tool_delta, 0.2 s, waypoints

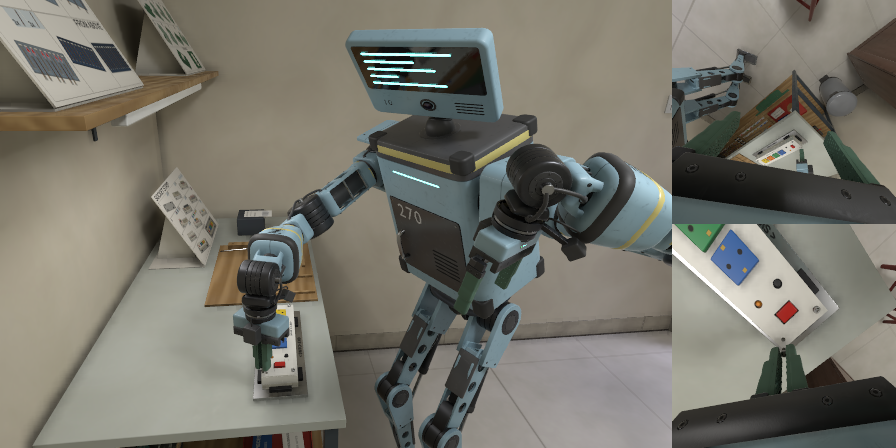R -149 636 821, 0 100 -1, 91 -1 -41, 8. L 241 352 639, -17 97 19, -74 0 -67, 110. Base. Camera 715, 1 35 94, 100 -2 0

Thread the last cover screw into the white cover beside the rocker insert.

R502500501500500500492 L500500500 B500500500
